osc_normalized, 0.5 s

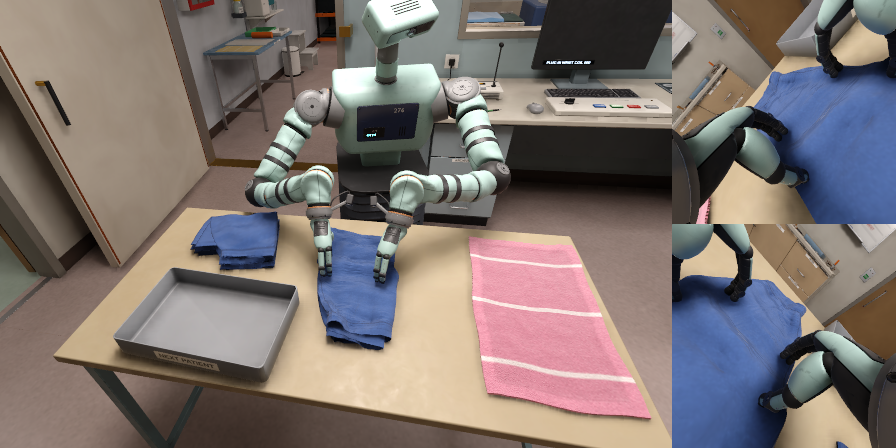R 552 -202 26, 4 7 -100, 100 -9 3, 55, tips 13 5 104, 18 73 105, 3 73 105. L 585 -69 26, 1 -7 -100, -92 39 -4, 55, tips 12 -6 105, 18 -73 105, 3 -73 105. Base. Camera 1223 -174 653, -80 0 -60, 3 100 -5

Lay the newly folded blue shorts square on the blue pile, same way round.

[0.006, 0.002, -0.042, 0.000, 0.000, 0.000, -0.38, 0.000, 0.000, 0.000, 0.000, 0.000, 0.000, 0.000, 0.000, 0.000, 0.001, 0.002, -0.041, 0.000, 0.000, 0.000, -0.36, 0.000, 0.000, 0.000, 0.000, 0.000, 0.000, 0.000, 0.000, 0.000, 0.000, 0.000, 0.000]
